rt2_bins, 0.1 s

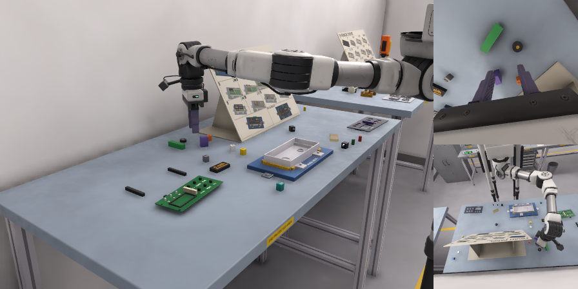R 819 211 58, -1 -2 -100, 77 -64 0, 44. Base. Camera 57 1103 416, 57 -75 -34, -80 -60 0

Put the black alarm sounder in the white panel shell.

0 136 128 126 128 128 124 152 128 128 128
